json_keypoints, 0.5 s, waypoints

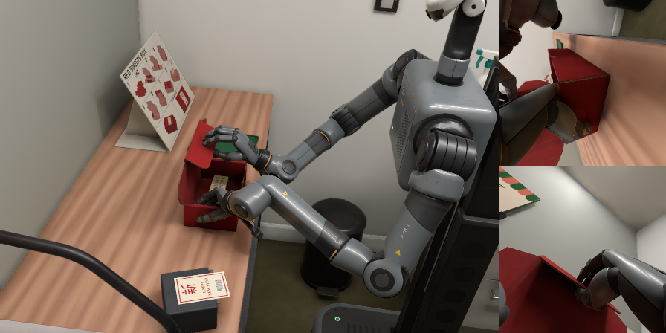R 617 0 189, 98 5 -20, 20 0 98, 12, tips 16 37 122, 25 64 124, 6 67 127, -14 63 121. L 612 112 37, 77 5 -63, 0 100 9, 3, tips 16 -34 123, 24 -55 124, 6 -53 124, -13 -52 121. Base. Camera 389 1146 931, 8 -82 -56, -99 -14 6
{"right": {"points": [499.4, -6.2, 212.5, 613.7, -0.2, 173.0, 620.1, -0.1, 204.2], "thumb": [15.8, 37.3, 121.7], "index": [25.1, 63.9, 124.3], "middle": [5.6, 67.4, 127.5], "ring": [-14.0, 63.0, 121.4]}, "left": {"points": [519.3, 106.0, 113.4, 612.0, 123.9, 38.5, 611.9, 100.9, 36.4], "thumb": [16.5, -34.5, 123.2], "index": [24.2, -54.7, 124.3], "middle": [5.6, -53.5, 124.5], "ring": [-13.0, -51.7, 121.2]}, "base": [0.0, 0.0, 0.000]}

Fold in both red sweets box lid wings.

{"right": {"points": [509.7, -5.9, 199.5, 620.9, 0.2, 147.1, 632.7, 0.2, 200.7], "thumb": [17.1, 22.7, 122.8], "index": [26.9, 78.6, 124.3], "middle": [5.6, 70.2, 122.4], "ring": [-15.3, 74.5, 120.2]}, "left": {"points": [519.6, 105.8, 113.5, 612.4, 122.2, 38.5, 612.3, 102.3, 36.7], "thumb": [21.5, -71.5, 105.2], "index": [22.2, -34.8, 114.6], "middle": [5.6, -41.7, 118.4], "ring": [-12.0, -42.7, 117.2]}}
